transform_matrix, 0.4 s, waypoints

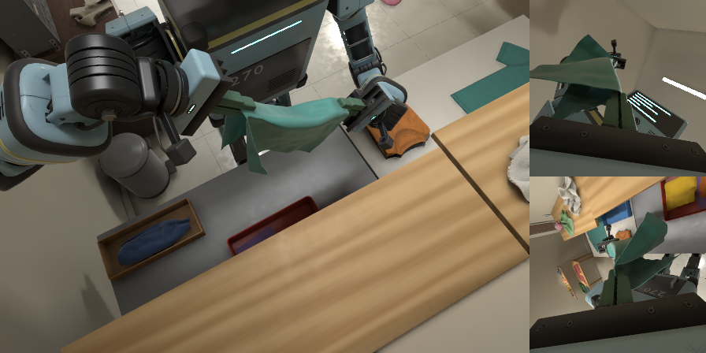R 329 -146 620, 6 70 -71, -6 -70 -71, 2. L 332 55 475, -4 -75 66, 3 66 75, 2. Base. Camera 610 -234 1045, -35 13 -93, 47 88 -6
right matrix: 0.997 -0.057 0.057 0.329 -0.081 -0.705 0.705 -0.146 0.000 -0.707 -0.707 0.620; gripper: 0.002
left matrix: 0.999 0.032 -0.038 0.332 -0.050 0.662 -0.748 0.055 0.001 0.749 0.663 0.475; gripper: 0.002
base: 0.000 0.000 0.000

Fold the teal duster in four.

right matrix: 0.997 -0.058 0.057 0.330 -0.081 -0.706 0.704 -0.146 -0.001 -0.706 -0.708 0.620
left matrix: 0.999 0.032 -0.037 0.332 -0.049 0.664 -0.746 0.056 0.001 0.747 0.665 0.475; gripper: 0.003
